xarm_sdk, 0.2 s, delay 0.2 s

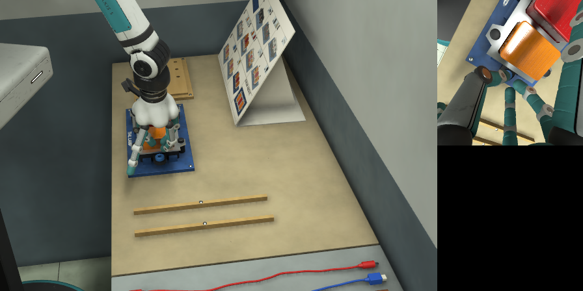R 433 165 75, -7 18 -98, 100 8 -6, 14, tips 0 -14 146, 111 -36 131, 7 10 146, -11 15 147, -112 -37 129. Base. Camera 881 -985 901, -21 80 -57, 97 23 -3
arm.set_servo_cartesian([433.0, 165.4, 75.2, -176.5, -10.9, 93.9])
arm.set_gripper_position(77)
arm.move_thumb(0.0, -13.7, 146.1)
arm.move_index(110.7, -36.1, 131.2)
arm.move_middle(7.3, 10.2, 146.2)
arm.move_ring(-11.2, 15.5, 146.7)
arm.move_little(-112.4, -36.6, 129.0)
base.move(0.0, 0.0, 0.0)

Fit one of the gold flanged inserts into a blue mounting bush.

arm.set_servo_cartesian([409.1, 240.0, 107.7, -176.9, -8.0, 101.4])
arm.set_gripper_position(135)
arm.move_thumb(0.0, -20.6, 146.2)
arm.move_index(113.4, -37.2, 128.4)
arm.move_middle(12.4, 16.6, 146.4)
arm.move_ring(-11.6, 16.6, 146.5)
arm.move_little(-111.8, -36.8, 129.5)
base.move(-0.2, 0.0, 0.0)
